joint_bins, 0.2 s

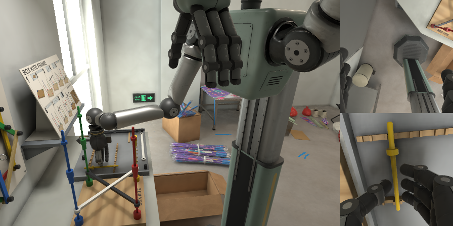R joints 17 5 3 76 52 -95 53, 521 -351 56, -2 0 -100, -34 -94 0, 12, tips 0 -16 145, 23 14 147, 0 14 147, -23 14 147. L joints 163 35 -138 112 -76 51 -122, 441 259 603, 0 0 -100, 0 -100 0, 126, tips 0 76 145, 23 -74 147, 0 -74 147, -23 -74 147. Torso joints 912. Base. Camera 658 570 670, -44 -81 -38, -88 47 2

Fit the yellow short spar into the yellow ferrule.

127 128 127 129 128 128 128 25 128 128 128 128 128 128 128 128 128 128 128 128 128 128 128 128 128 128 128 255 128 128 128 128 128 128 128 128 128 128 128 128 128 128 128 128
